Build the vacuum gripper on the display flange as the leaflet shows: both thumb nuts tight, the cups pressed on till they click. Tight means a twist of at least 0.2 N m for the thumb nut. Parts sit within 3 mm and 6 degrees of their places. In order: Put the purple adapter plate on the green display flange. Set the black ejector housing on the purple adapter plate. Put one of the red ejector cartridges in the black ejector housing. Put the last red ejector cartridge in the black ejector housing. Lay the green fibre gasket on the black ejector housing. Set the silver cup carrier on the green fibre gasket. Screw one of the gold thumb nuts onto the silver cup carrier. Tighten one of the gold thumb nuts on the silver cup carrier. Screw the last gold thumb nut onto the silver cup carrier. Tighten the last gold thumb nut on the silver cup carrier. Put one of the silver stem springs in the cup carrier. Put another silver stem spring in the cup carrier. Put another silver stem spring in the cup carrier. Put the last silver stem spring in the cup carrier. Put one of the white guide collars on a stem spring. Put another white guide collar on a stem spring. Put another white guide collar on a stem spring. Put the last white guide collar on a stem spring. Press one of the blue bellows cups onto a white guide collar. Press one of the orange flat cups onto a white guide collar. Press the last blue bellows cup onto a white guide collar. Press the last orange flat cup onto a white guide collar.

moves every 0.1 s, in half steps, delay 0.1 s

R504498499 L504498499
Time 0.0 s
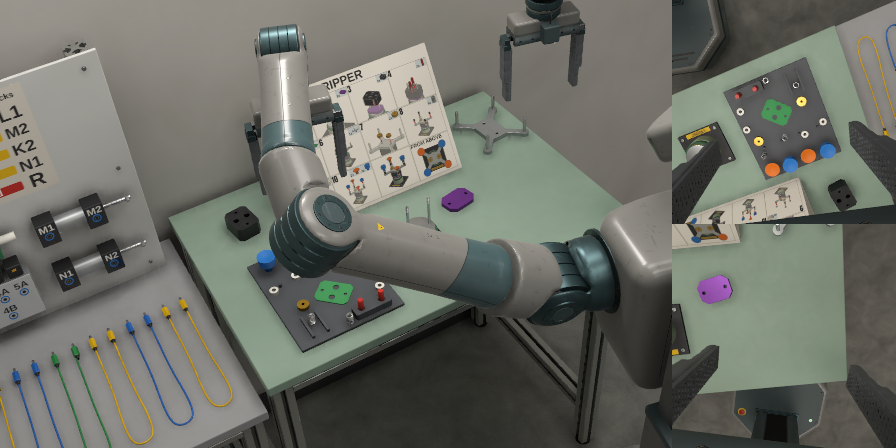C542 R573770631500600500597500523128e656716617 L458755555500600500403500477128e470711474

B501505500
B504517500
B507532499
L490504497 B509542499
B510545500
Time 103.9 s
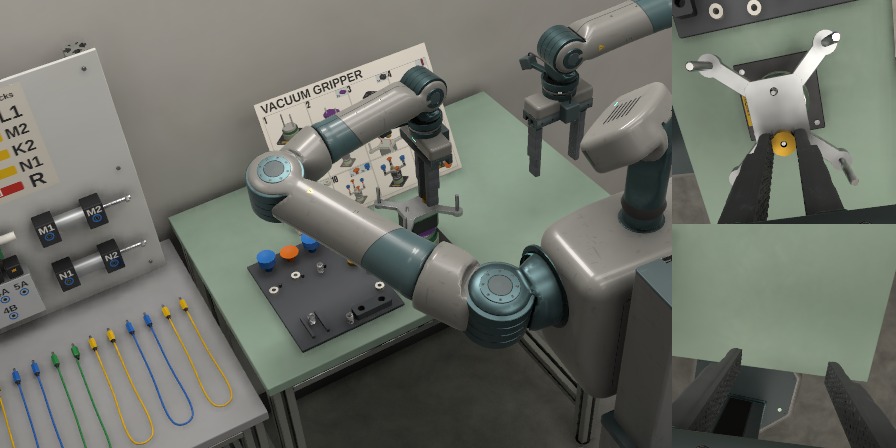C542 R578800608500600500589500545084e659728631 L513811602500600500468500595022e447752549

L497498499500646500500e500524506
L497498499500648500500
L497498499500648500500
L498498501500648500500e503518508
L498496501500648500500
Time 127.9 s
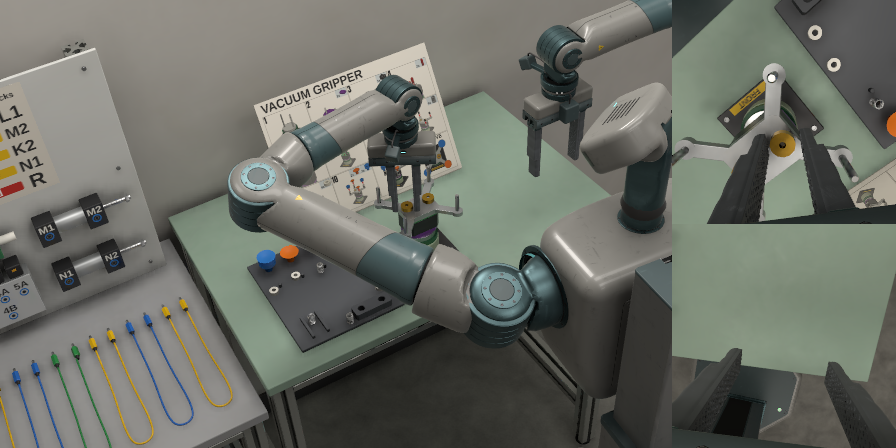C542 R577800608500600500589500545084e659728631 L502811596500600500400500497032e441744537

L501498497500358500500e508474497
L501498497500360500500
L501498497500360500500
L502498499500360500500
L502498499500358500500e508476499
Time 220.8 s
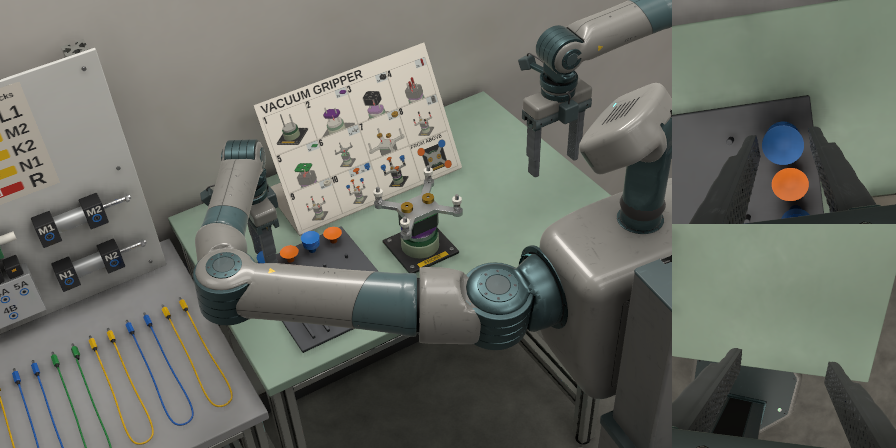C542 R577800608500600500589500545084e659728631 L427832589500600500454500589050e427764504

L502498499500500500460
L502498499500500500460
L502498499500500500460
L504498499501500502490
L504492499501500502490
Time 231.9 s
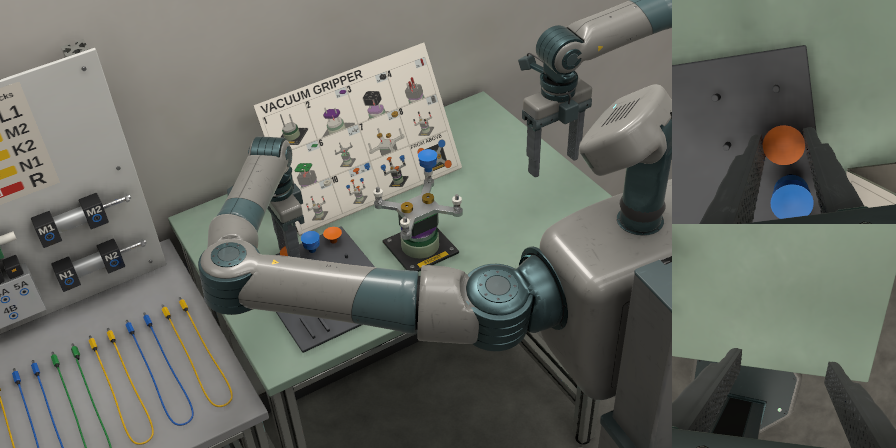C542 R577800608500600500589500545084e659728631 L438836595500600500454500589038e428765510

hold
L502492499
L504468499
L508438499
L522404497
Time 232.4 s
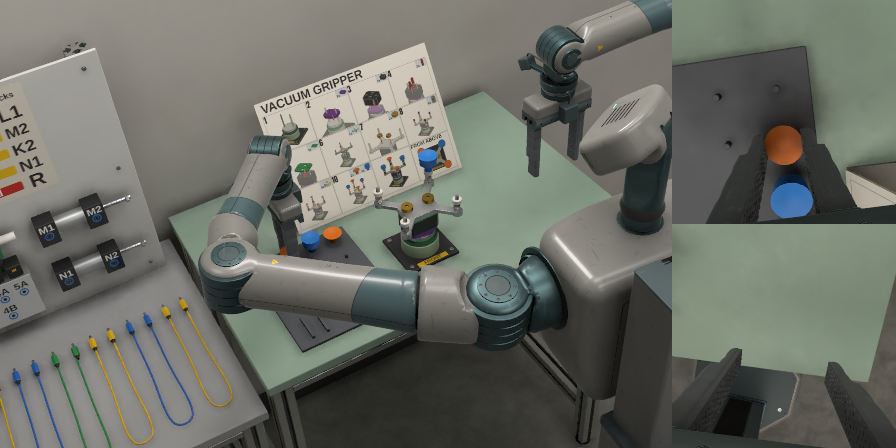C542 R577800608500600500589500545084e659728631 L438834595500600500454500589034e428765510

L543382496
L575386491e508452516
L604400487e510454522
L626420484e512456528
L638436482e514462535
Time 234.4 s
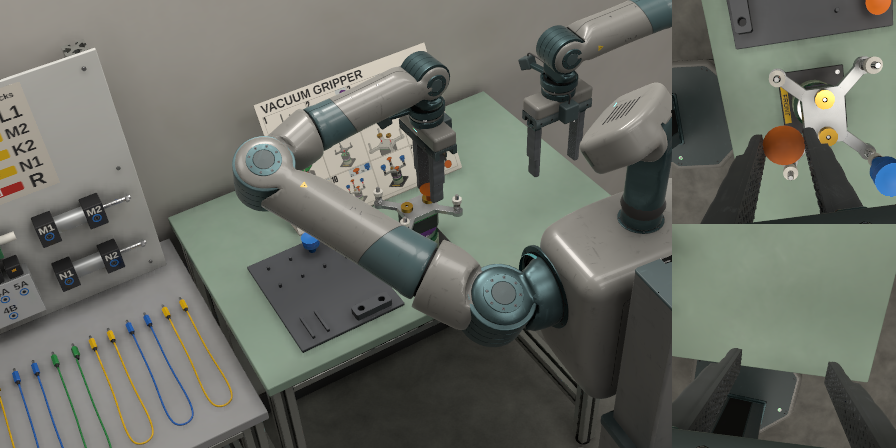C542 R577800608500600500589500545084e659728631 L514793586500600500454500589039e445735538

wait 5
L499500498
hold
hold
L522500507
L543500519
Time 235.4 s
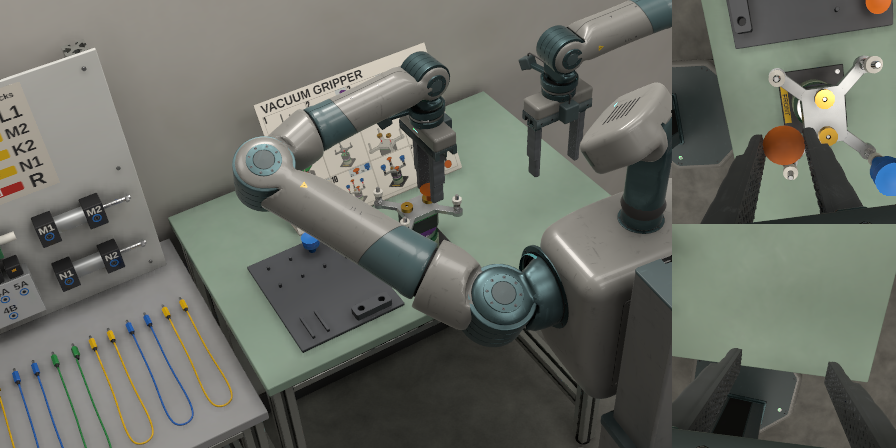C542 R577800608500600500589500545084e659728631 L514794586500600500454500589039e445735538

L564502531
L571504535
L561508530
L544512518
L524516509
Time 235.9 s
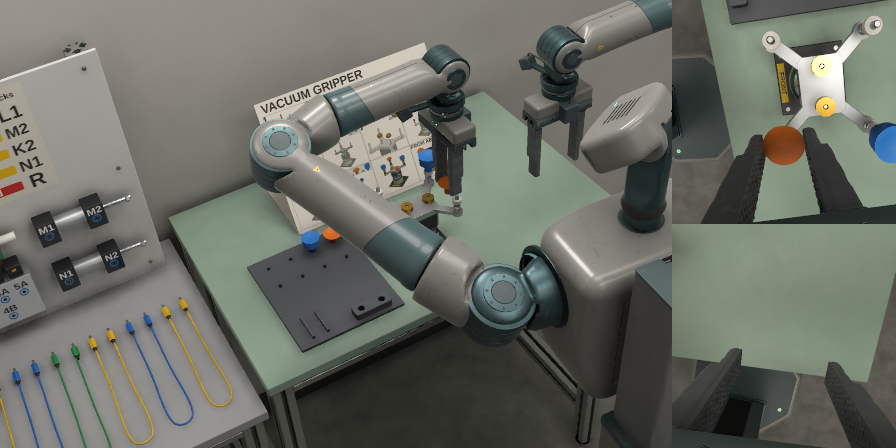C542 R577800608500600500589500545084e659728631 L524794592500600500454500589039e452733548

L511518502e506506511
L504518499
L502518499
L499518498
L499518498
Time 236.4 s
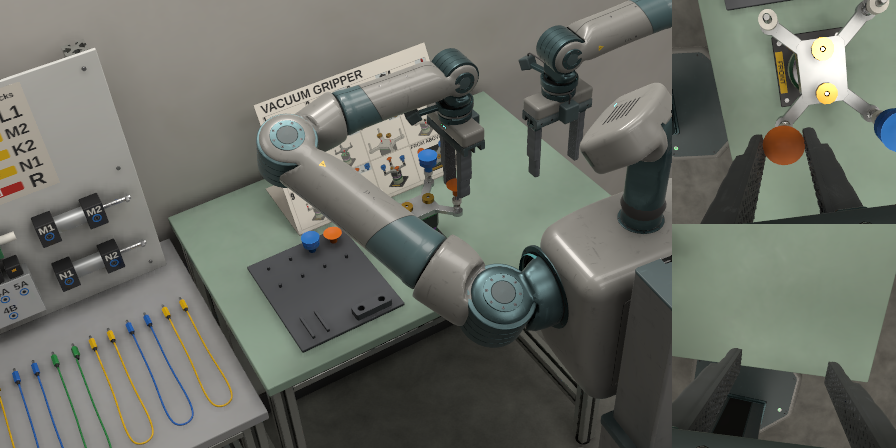C542 R577800608500600500589500545084e659728631 L527798593500600500454500589039e454734551

L499518498
L499520498
L499520498
L499524498
hold
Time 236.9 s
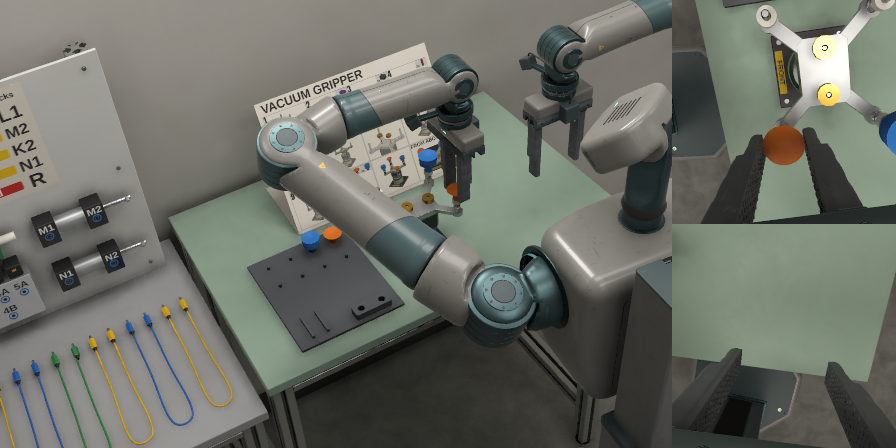C542 R577800608500600500589500545084e659728631 L527801593500600500454500589039e454736551

L499522498
hold
hold
hold
L499518496498500501500
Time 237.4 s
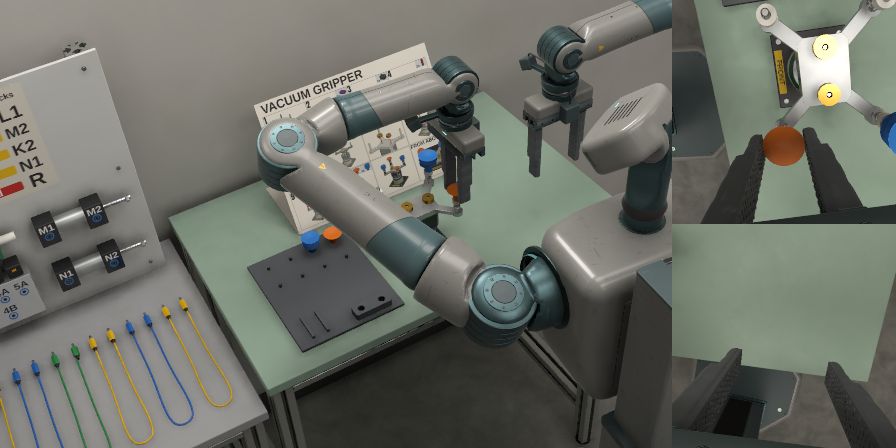C542 R577800608500600500589500545084e659728631 L527801593500600501453499588039e453736551

hold
hold
L499506496
L499496498
L499494498
hold
L499492498
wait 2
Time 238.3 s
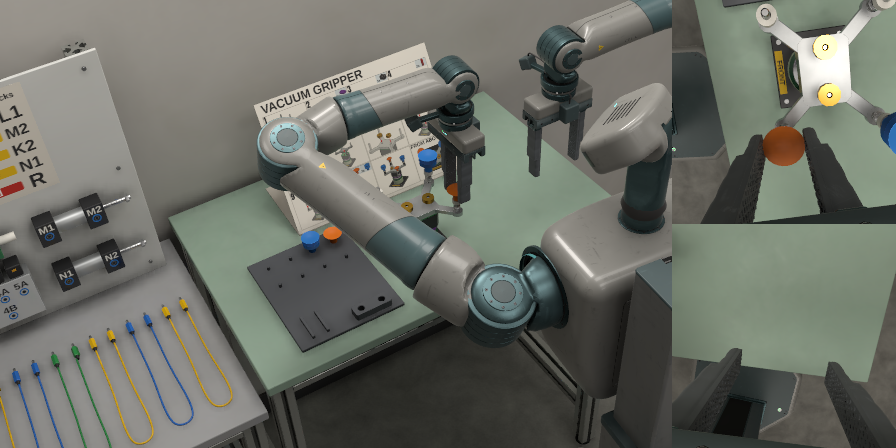C542 R577800608500600500589500545084e659728631 L527801593500600500453500589039e454736551

L499492498500500500510
hold
hold
hold
L499486498
L495462498
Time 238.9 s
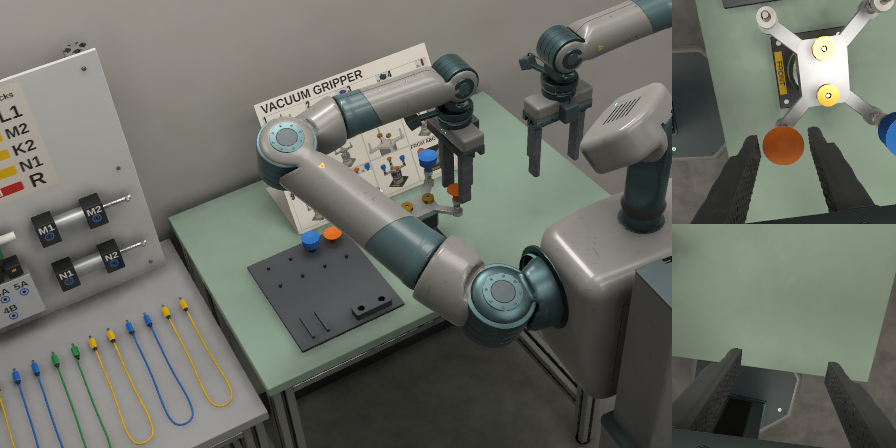C542 R577800608500600500589500545084e659728631 L527800593500600500453500588049e454735551

L473448501
L434450504e472492455
L397466508e453508438
L372482508e444524429
L362492510e446530430
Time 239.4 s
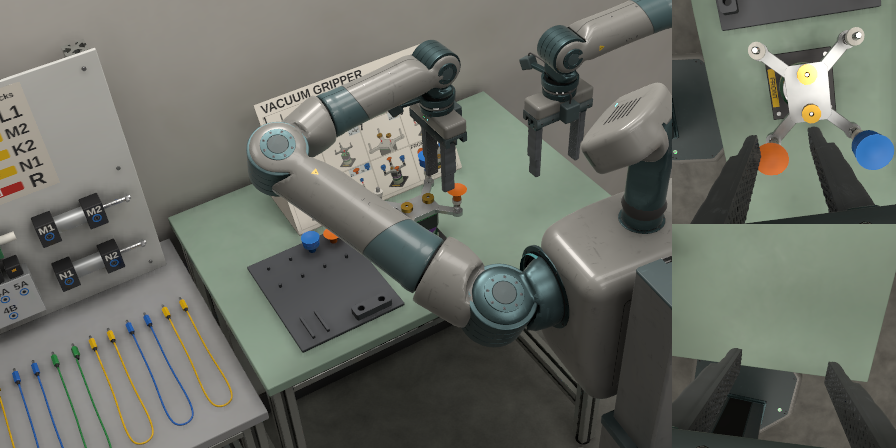C542 R577800608500600500589500545084e659728631 L517793594500600500453500589049e450734545

L360502510
L362510512
L362520512
L365528513
L367538512e469542454
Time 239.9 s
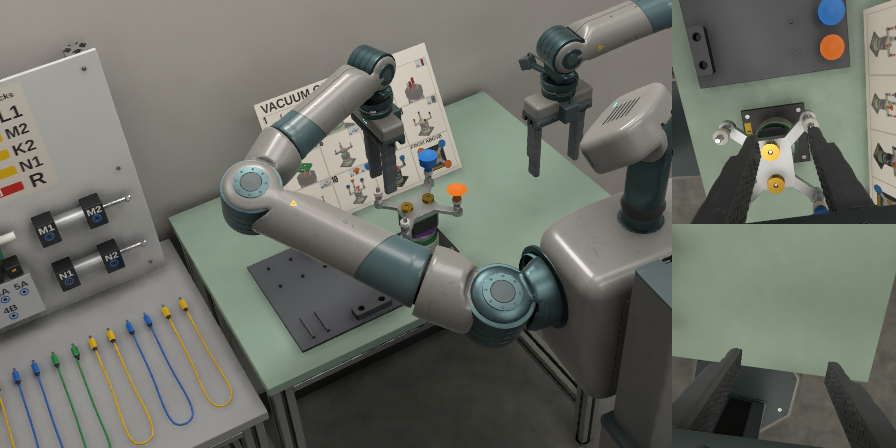C542 R577800608500600500589500545084e659728631 L489794597501600500454500589049e439741531

L370546511e475536458
L372552510
L379562510
L385572510
L401588509
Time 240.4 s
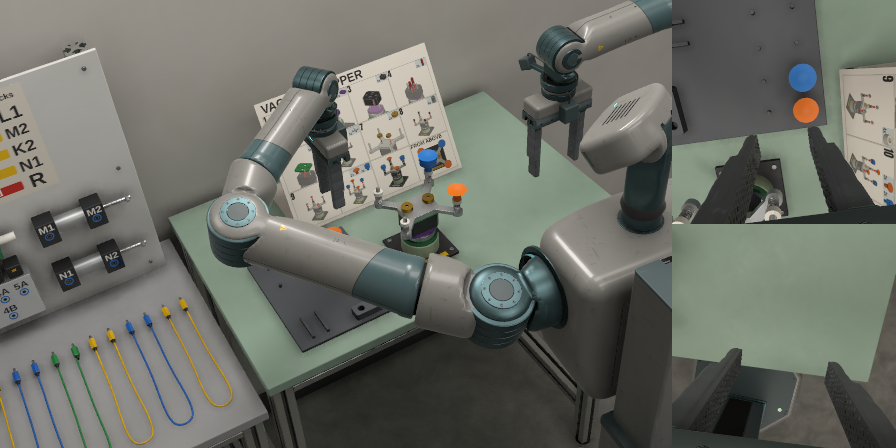C542 R577800608500600500589500545084e659728631 L463804600501600500454500589049e434749521

L424602507
L453602504
L477588502e495534498
L491560499501500502500e498520501
L500532500e500512506
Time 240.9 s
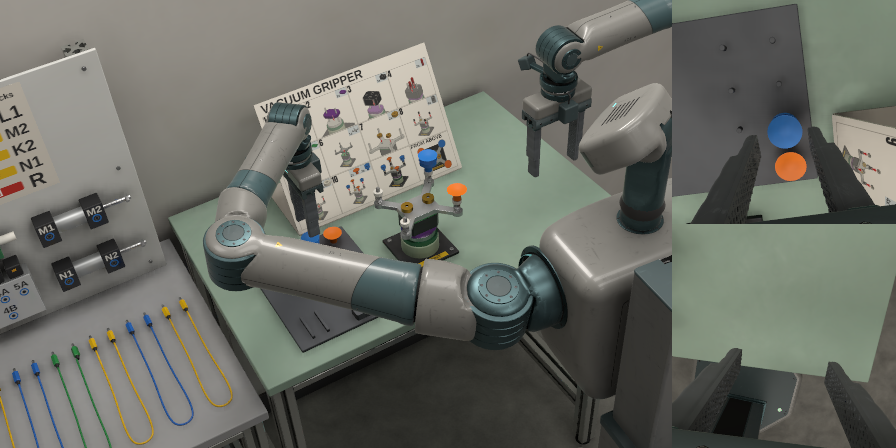C542 R577800608500600500589500545084e659728631 L450823601501600500454500589049e431759518

L502512499e500508506
hold
hold
hold
hold
hold
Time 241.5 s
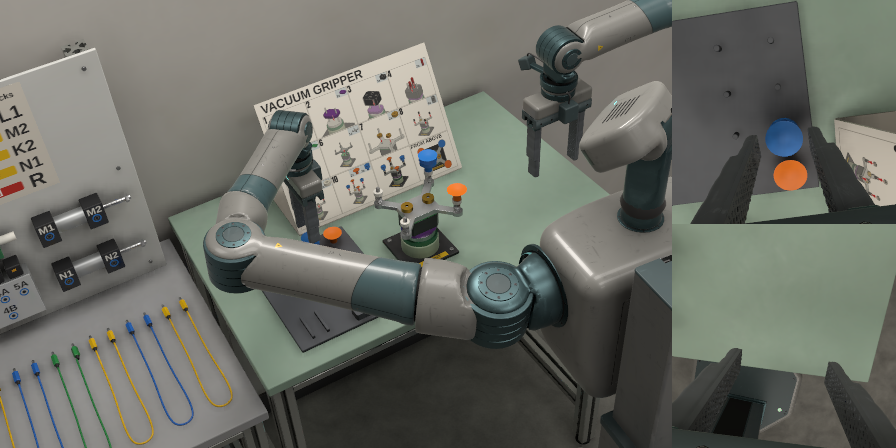C542 R577800608500600500589500545084e659728631 L449826601500600500453500588049e431760518

L504496499
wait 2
L504504499
L506514500
L506524500
L504528501
L502524499
L502518499
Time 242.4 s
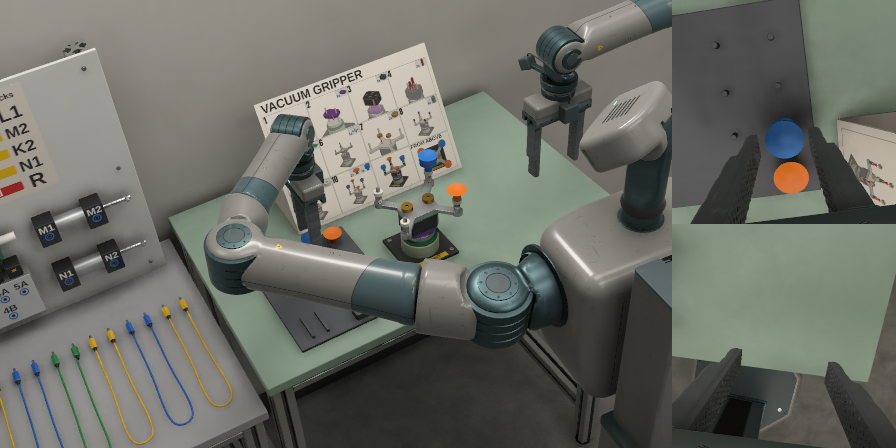C542 R577800608500600500589500545084e659728631 L450830601500600500453500588049e430762518

hold
L504504499
hold
L502500499500500500460
L502498499500500500460
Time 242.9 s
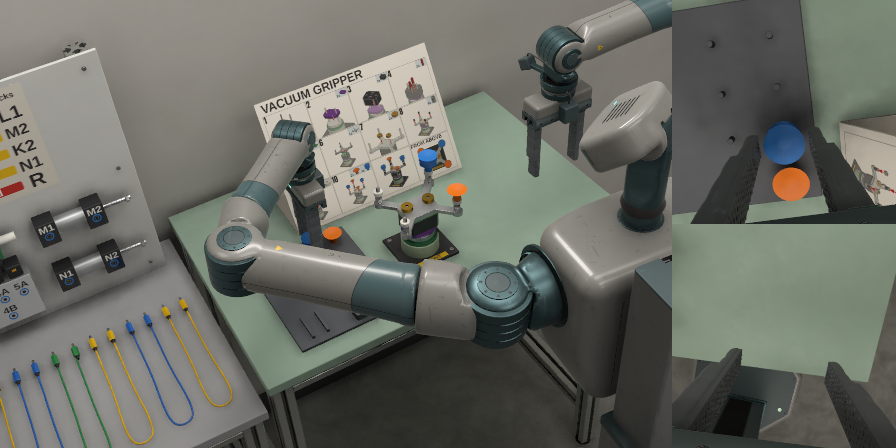C542 R577800608500600500589500545084e659728631 L450832601500600500453500588049e430763518

L501498497500500500460
L501498497500500500490
L503494497500500500490
L503472497500500500490
L509444497500500500490
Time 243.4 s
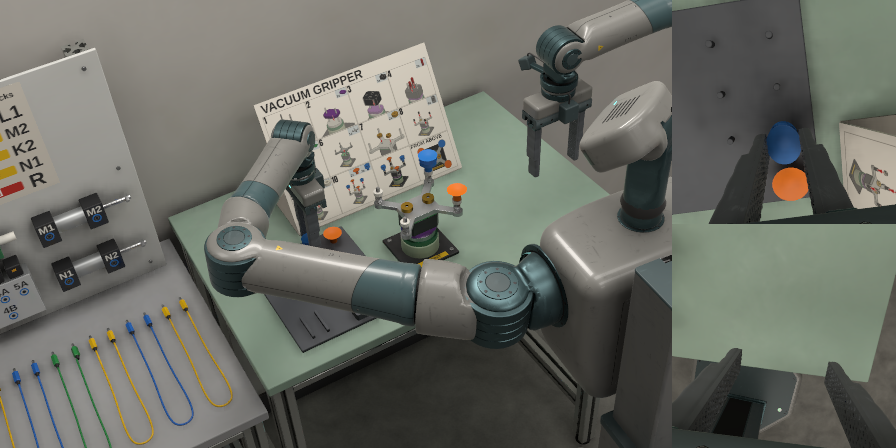C542 R577800608500600500589500545084e659728631 L450832601500600500453500589031e430763518

L535418492500500500490e506460506
L564406484500500500490e508458512
L592406479501500502490e512452515
L608410475500500500490
L615414473498500501490
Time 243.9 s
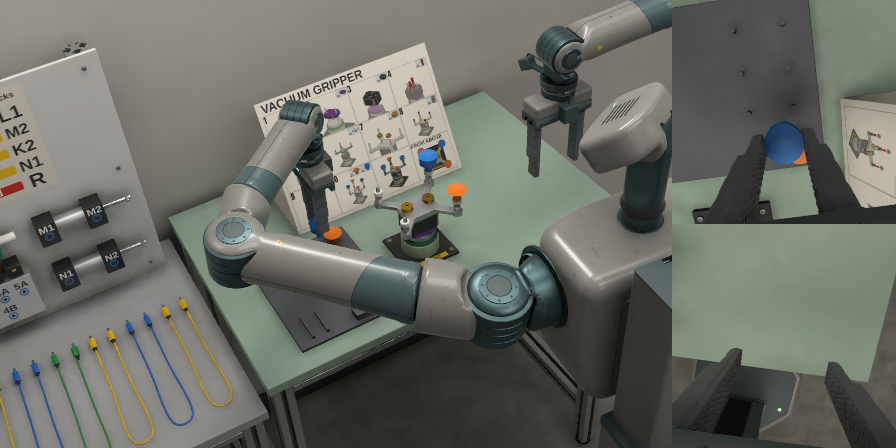C542 R577800608500600500589500545084e659728631 L458818599500600500453500588037e431757518

L619416470
L620418469
L621420471
L617420472e529444541
L612424474e531442542
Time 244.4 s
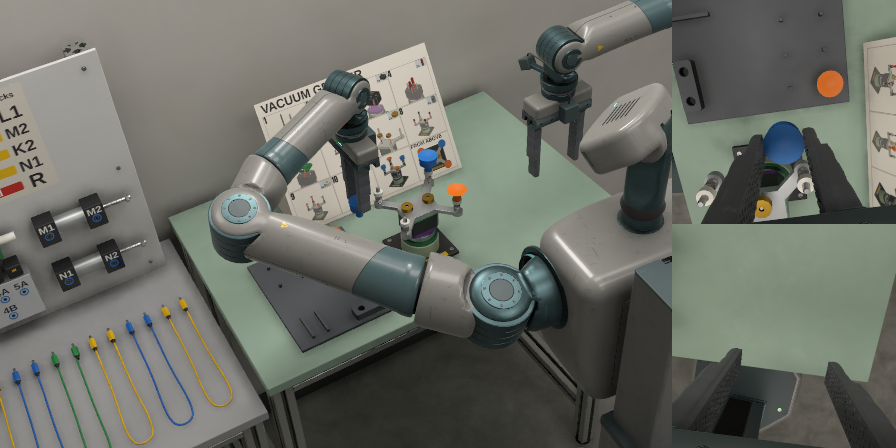C542 R577800608500600500589500545084e659728631 L481802594499600500453499588038e435747524

L593436476e529448534
L572452482
L544470487
L525484493
hold
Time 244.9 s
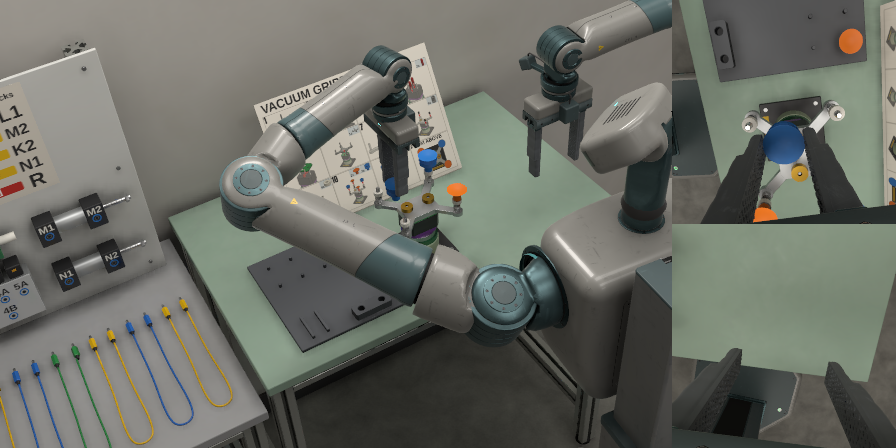C542 R577800608500600500589500545084e659728631 L498790590499600500453500588039e440738530

hold
hold
L504498482
L507500466
L510502450502500499500
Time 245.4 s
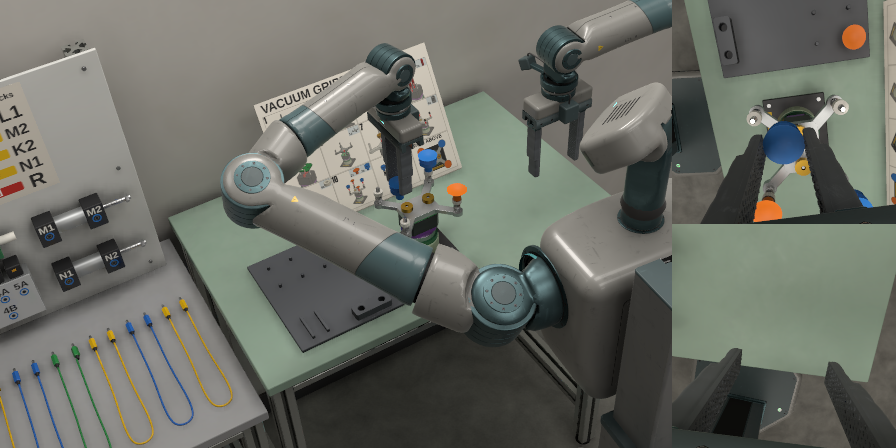C542 R577800608500600500589500545084e659728631 L499790589500600500453500588039e440737530

L513504445
L510508454
L509512470
L505516484
L504518492
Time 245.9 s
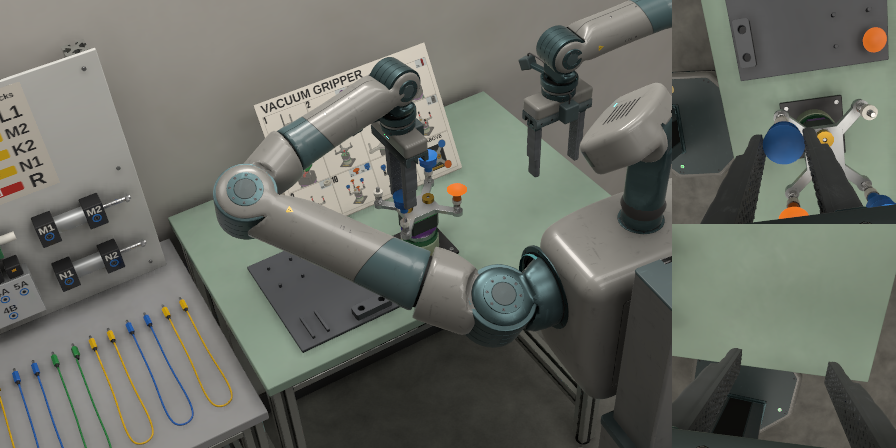C542 R577800608500600500589500545084e659728631 L501791580500600501453500588039e438738525

L503518497
L501518497
L501518497
L501518497
L502518499
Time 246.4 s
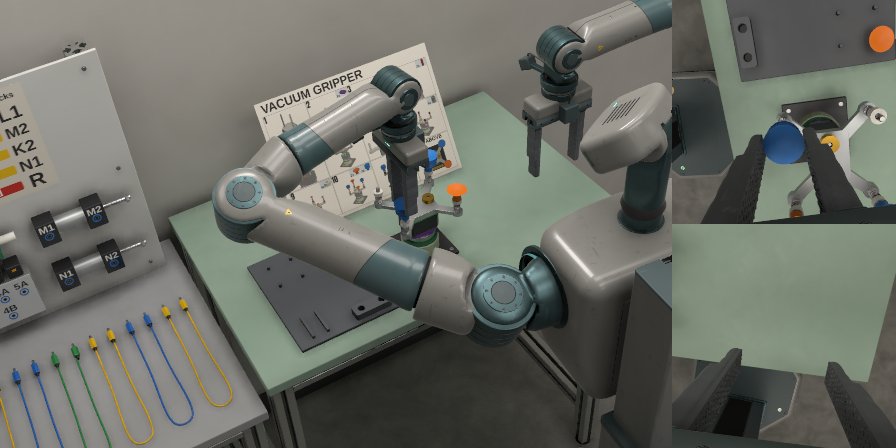C542 R577800608500600500589500545084e659728631 L501795580500600500453500588039e437740525

L502518499
L502518499
L502522499
L502524499
hold
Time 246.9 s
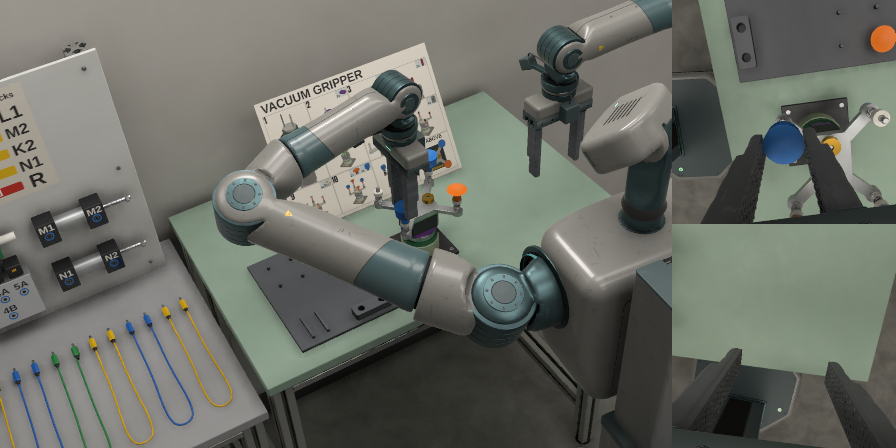C542 R577800608500600500589500545084e659728631 L501797580500600501453499588039e437741525

hold
hold
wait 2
L504504499
L504494499e503492501
L504492499
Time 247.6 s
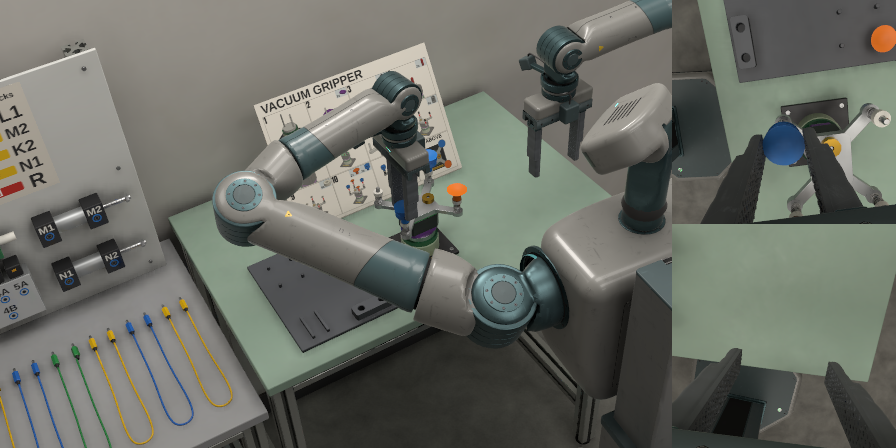C542 R577800608500600500589500545084e659728631 L501798580500600501453499588039e437742525

hold
L504490499
hold
hold
L504490499500500500510
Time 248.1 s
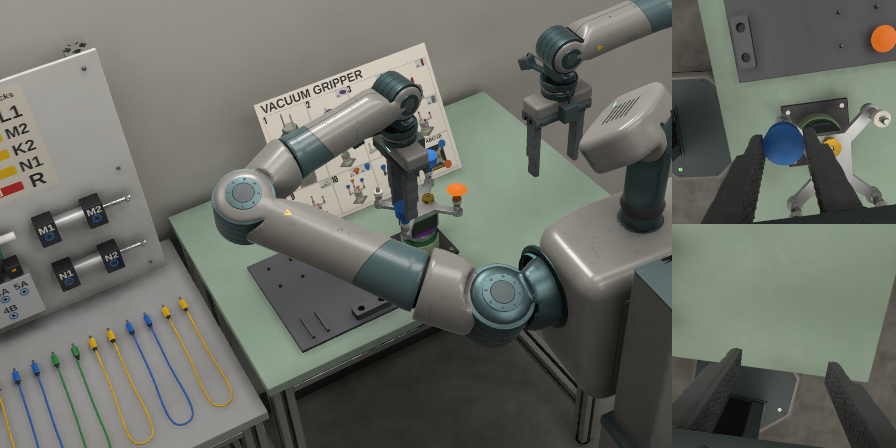C542 R577800608500600500589500545084e659728631 L501798580500600501453499588039e437741525

hold
hold
hold
L499488498
L496462501
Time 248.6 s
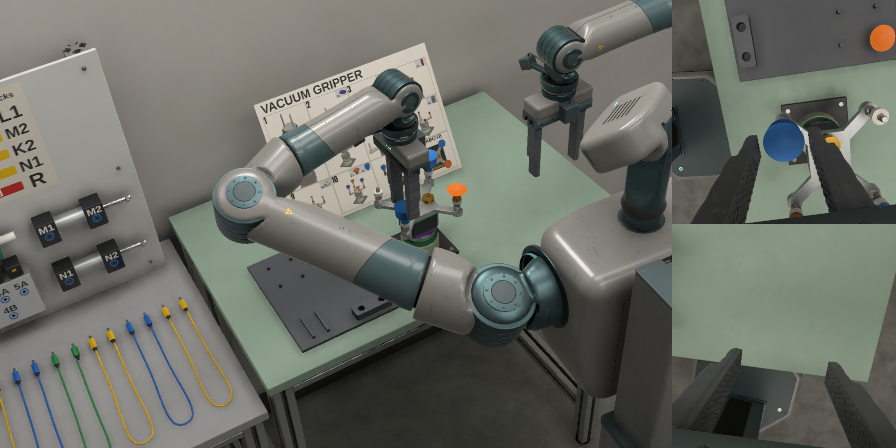C542 R577800608500600500589500545084e659728631 L501796580500600501453499588049e437740525

L477440514
L449434535
L420452555
L399480569e496514499
L395518570e492528503
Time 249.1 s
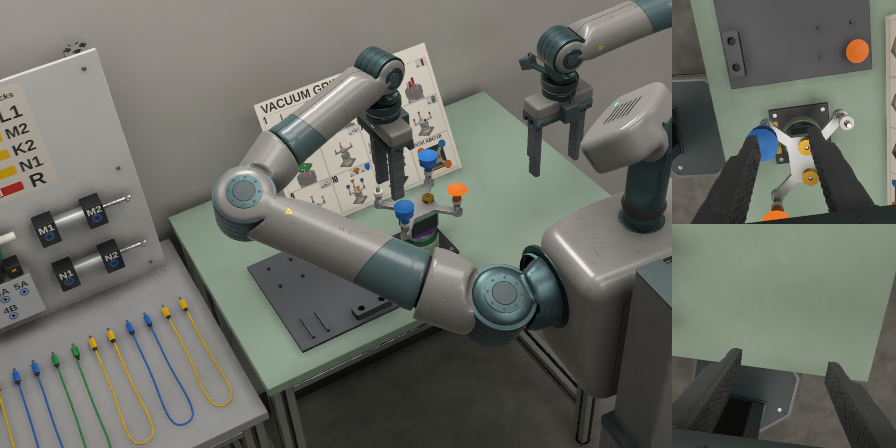C542 R577800608500600500589500545084e659728631 L493787586500600500453500588049e437738524

L400552566e492538507
L412584558501500502500e488554508
L423604552e488558508
L433618546e489562510
L438622542e491560511
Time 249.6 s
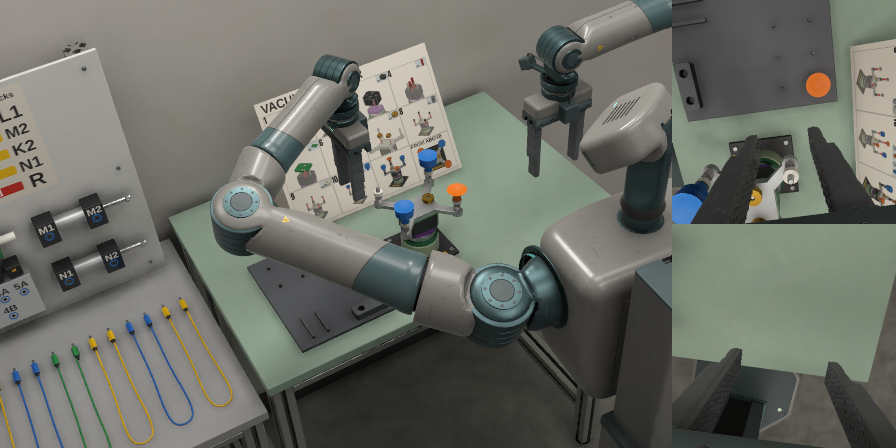C542 R577800608500600500589500545084e659728631 L474799598501600500453501588049e435746524

L443624539
L447622537
L455612530
L471592521
L484566510
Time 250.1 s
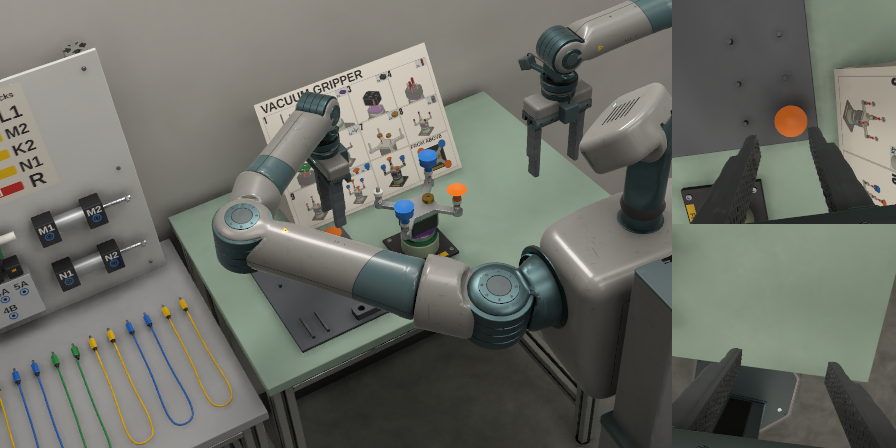C542 R577800608500600500589500545084e659728631 L463823606501600500453501588049e434758526

hold
L500514500
hold
hold
hold
L502508499
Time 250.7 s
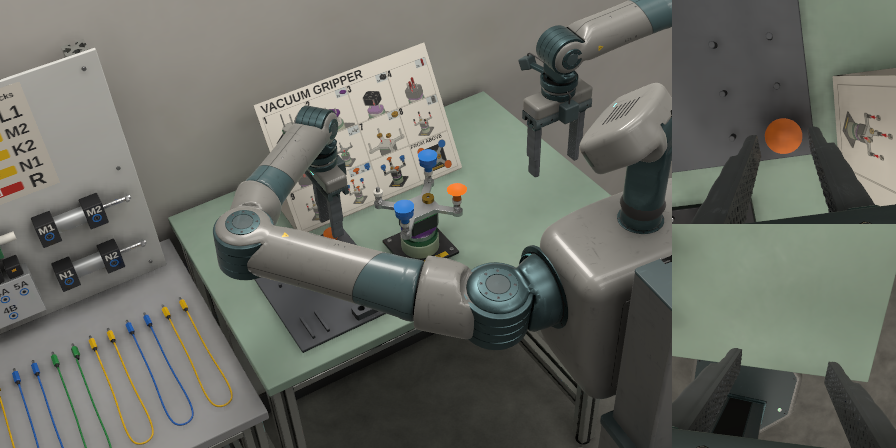C542 R577800608500600500589500545084e659728631 L461830607500600500453500588049e433762526

L501516497
L501526497
L501528497
L502526499e502504506
L504520499e503504508
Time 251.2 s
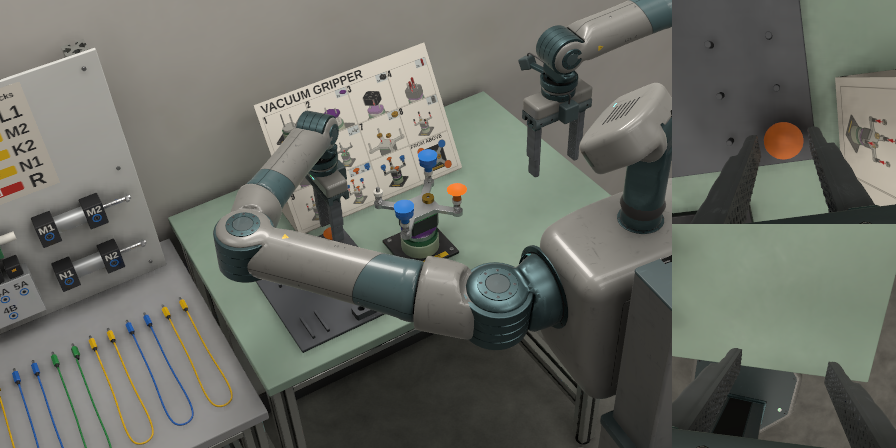C542 R577800608500600500589500545084e659728631 L461834607500600500453500588049e433764526

hold
hold
hold
L502498499500500500460
L502498499500500500460
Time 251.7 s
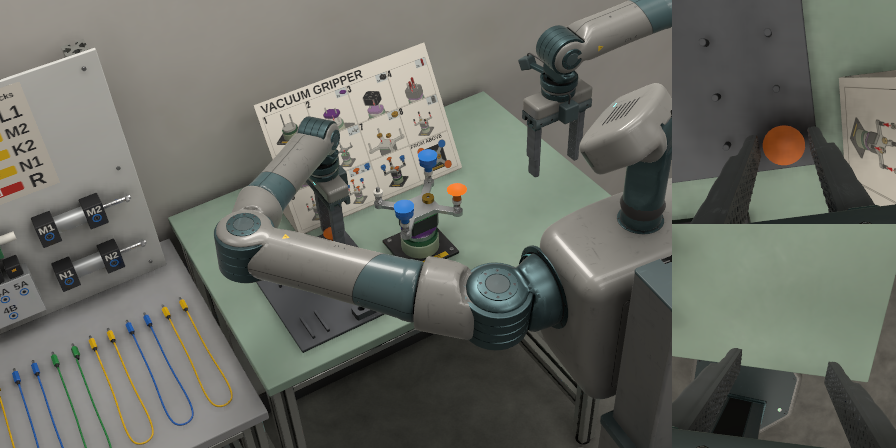C542 R577800608500600500589500545084e659728631 L461836607500600500453500588049e433764527

L502498499500500500461
hold
L502494499
L502472499
L505442496
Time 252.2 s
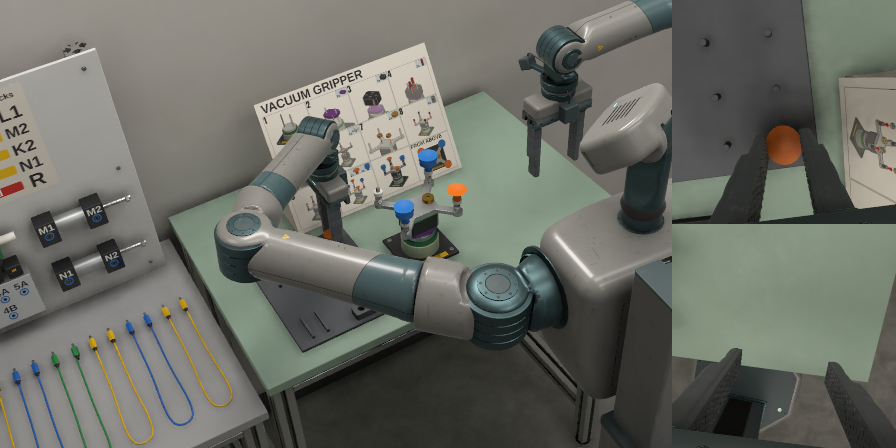C542 R577800608500600500589500545084e659728631 L461836607500600500453500588032e433764527

L517408488
L531384479
L543372470e508438497
L546368467
L548368467
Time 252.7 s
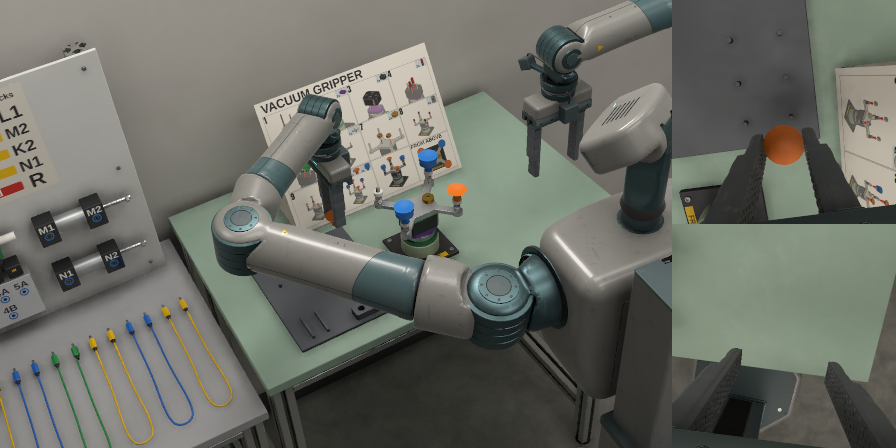C542 R577800608500600500589500545084e659728631 L465820605500600501453500588038e433757525

L546374469
L540394474
L531420479
L521452486
L512474492
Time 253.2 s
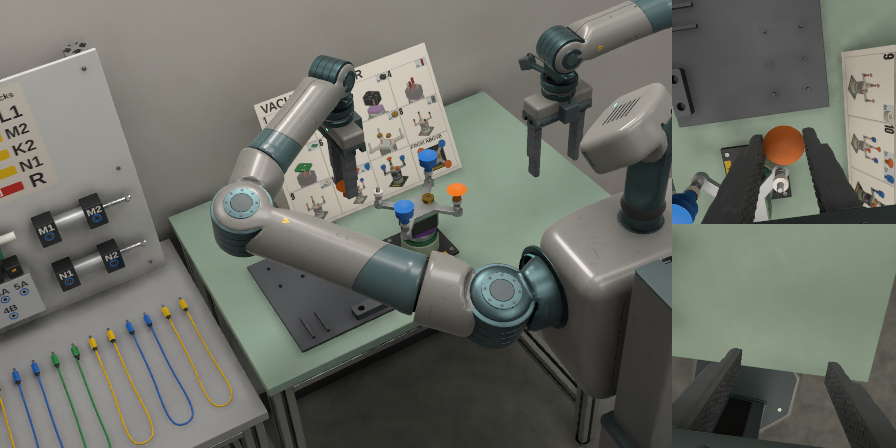C542 R577800608500600500589500545084e659728631 L473797599500600501453500588038e435746524

hold
hold
hold
L522498507
L544500517
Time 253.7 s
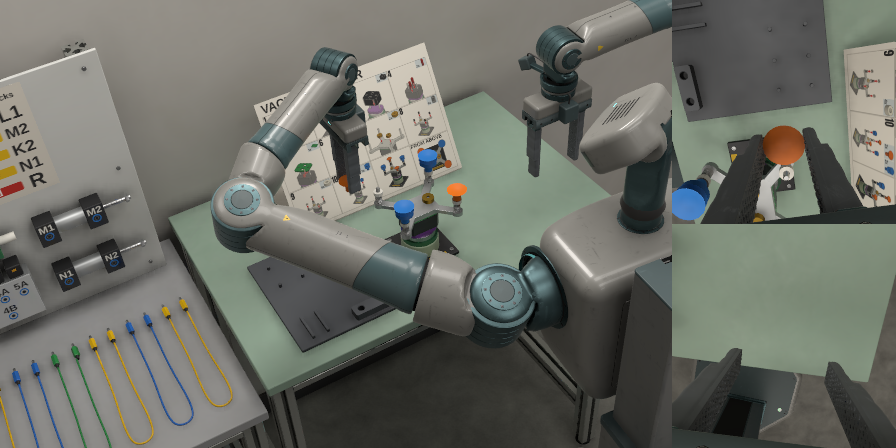C542 R577800608500600500589500545084e659728631 L474794598500600500453500588039e436745525

L568500525e527482552
L576502529
L565506524
L548512515
L526516508500500500500
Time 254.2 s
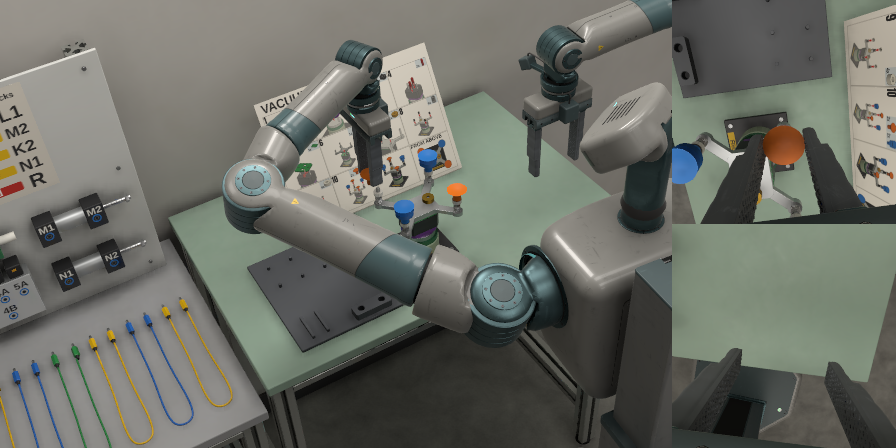C542 R577800608500600500589500545084e659728631 L486794603500600500453500588039e440742533

L513518502
L504518499
L501518497
L501518497
L502518499
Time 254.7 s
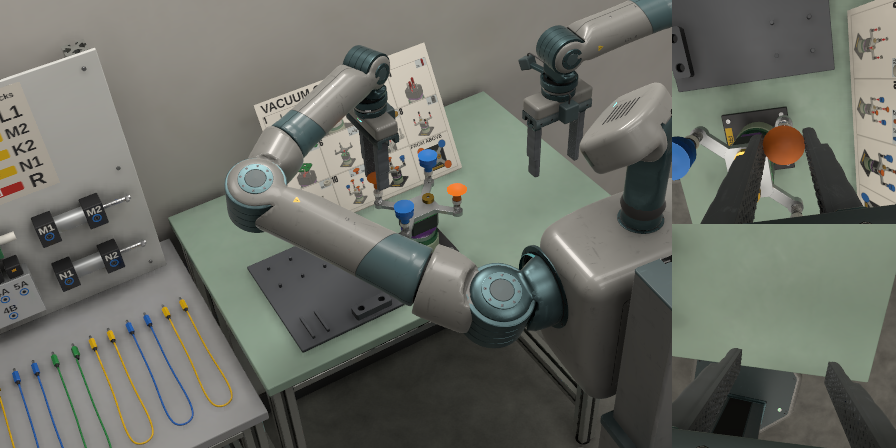C542 R577800608500600500589500545084e659728631 L488798604500600500453500588039e441743535

L502518499
L502518499
L501518497
L501522497
L501524497
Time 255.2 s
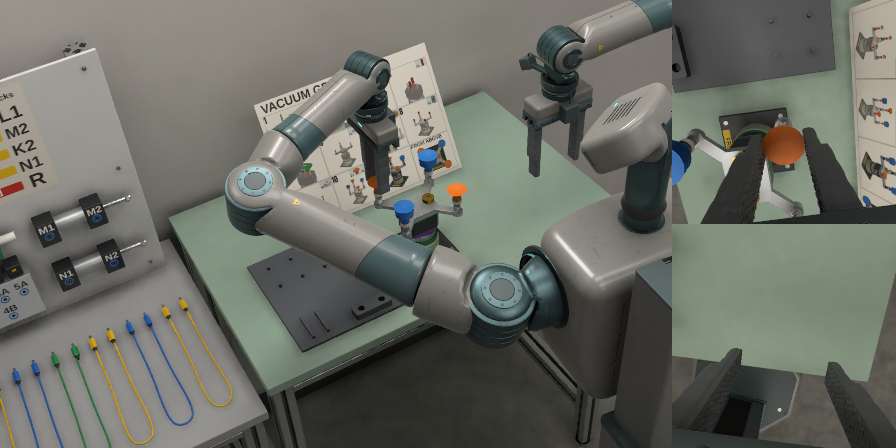C542 R577800608500600500589500545084e659728631 L488801604500600500453499588039e440745535

hold
hold
L501506497
L501494497
L501492497
hold
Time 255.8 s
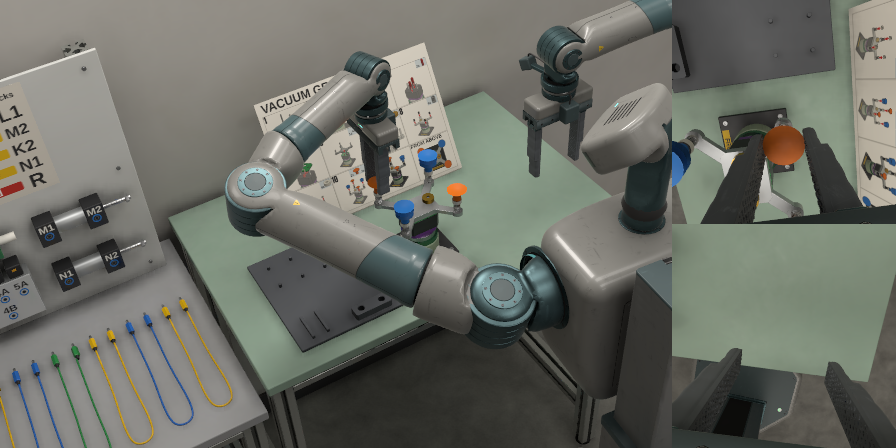C542 R577800608500600500589500545084e659728631 L488801604500600501453499588039e440745535

hold
hold
hold
L502492499500500500510
hold
hold
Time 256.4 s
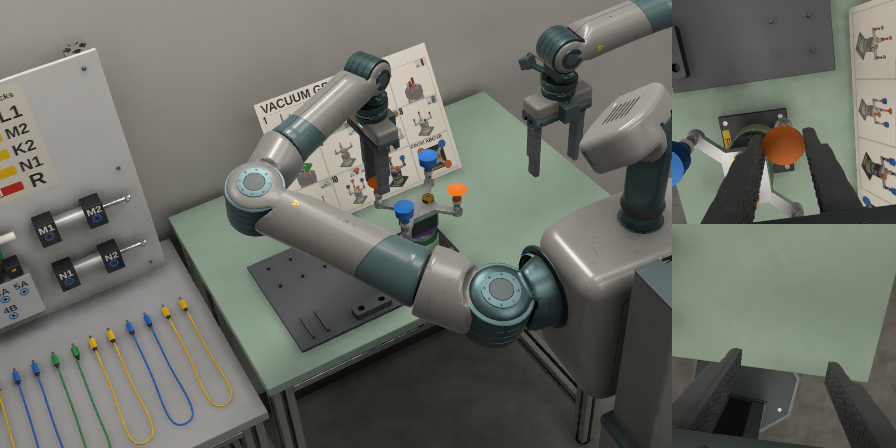C542 R577800608500600500589500545084e659728631 L488801604499600501453499588040e440745535

L503498497
L501486497
L501464497
L496434495e508470497
L483410489e509456490
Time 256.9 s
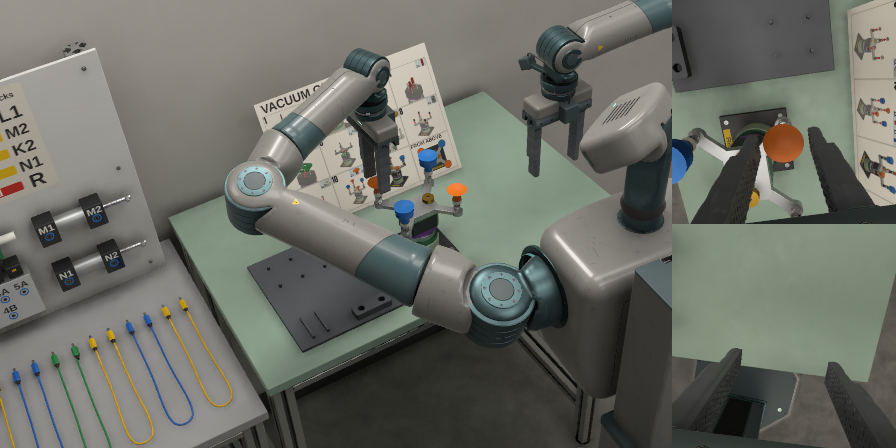C542 R577800608500600500589500545084e659728631 L488798604500600500453499588049e440744535

L461402478
L433412466
L414428458e485468438
L406444454e483474432
L413454456e487474437
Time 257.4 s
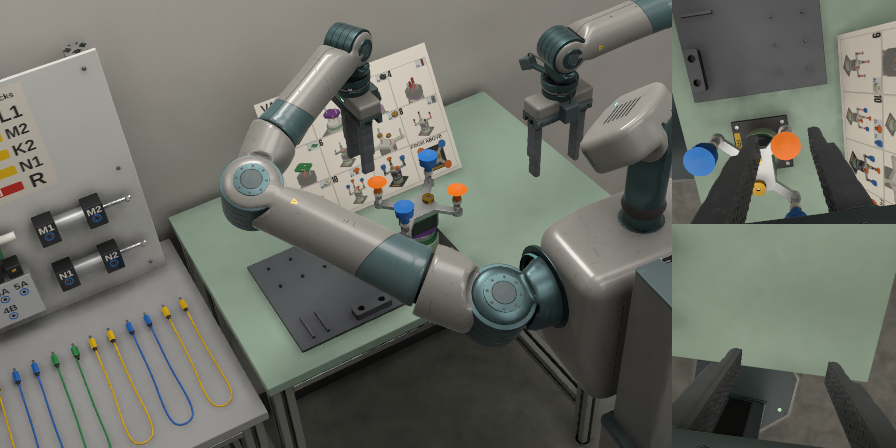C542 R577800608500600500589500545084e659728631 L479782600500600501453499588049e439737528

L430466463e491478448
L453476474e496480465
L474486486498500501500e500484483
hold
hold
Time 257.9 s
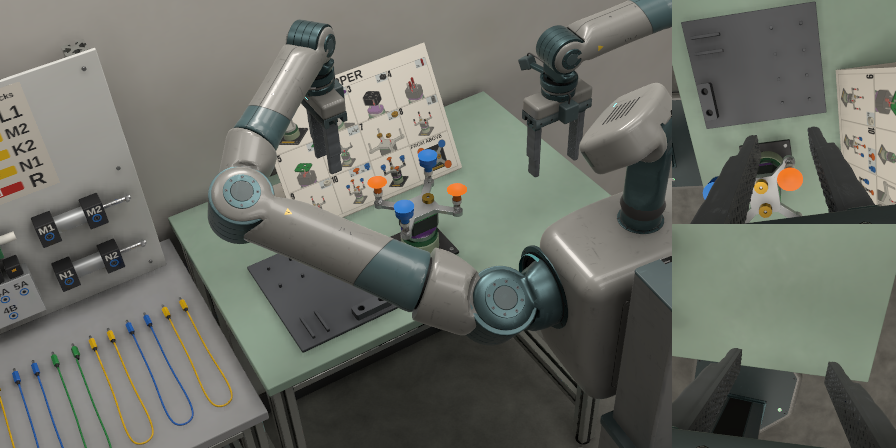C542 R577800608500600500589500545084e659728631 L465775593500600500453500588049e437733517

hold
hold
hold
hold
hold
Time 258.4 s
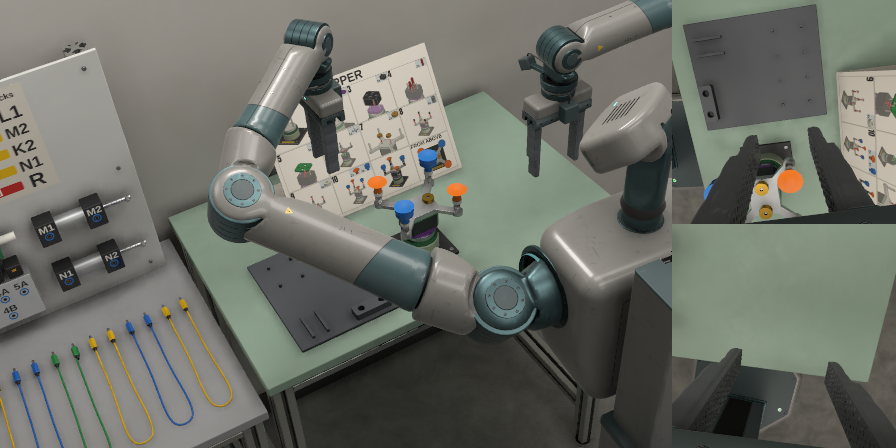C542 R577800608500600500589500545084e659728631 L465775593500600500453500588049e437732517

hold
hold
hold
hold
hold
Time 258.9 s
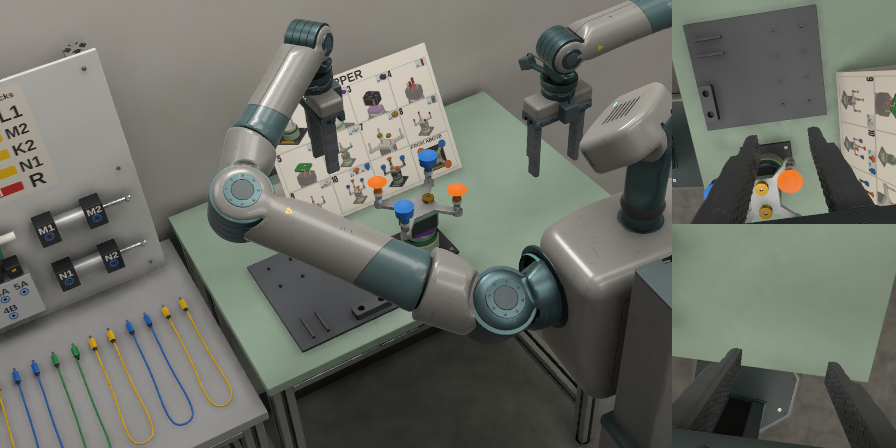C542 R577800608500600500589500545084e659728631 L465775593500600500453500588049e437732517

done
